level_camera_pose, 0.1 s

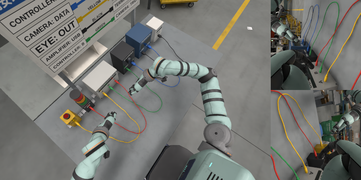R 3 660 292, -45 84 31, -57 0 -82, 35, tips 13 7 94, 13 72 94, 5 37 62. L -131 661 117, -43 83 36, -65 0 -76, 35, tips 13 -7 93, 13 -72 94, 5 -37 62. Base. Camera 821, 2 92 38, 100 -2 0
R501665323455584531443500418035t500500500i500500500m500500500 L467665279457583536435500424035t500500500i500500500m500500500 B500500500

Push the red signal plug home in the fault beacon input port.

L465667281457583536436500423025t501491497i501508497m499500499
